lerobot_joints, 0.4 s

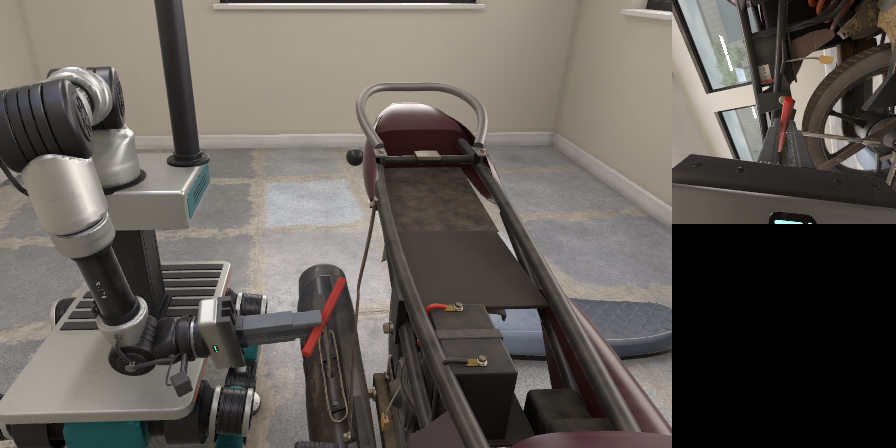R joints -14 78 9 111 -77 -88 -80, 325 408 659, -5 100 8, -34 6 -94, 14. Torso joints 11. Camera 988 416 1145, -90 3 -43, 4 100 0
{"j1.pos": -13.6, "j2.pos": 77.7, "j3.pos": 8.7, "j4.pos": 110.8, "j5.pos": -77.0, "j6.pos": -88.2, "j7.pos": -80.3, "grip.pos": 11, "t1.pos": 11.2}

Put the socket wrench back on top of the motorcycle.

{"j1.pos": -15.0, "j2.pos": 60.7, "j3.pos": 13.8, "j4.pos": 125.5, "j5.pos": -63.1, "j6.pos": -75.3, "j7.pos": -66.4, "grip.pos": 0, "t1.pos": 11.3}
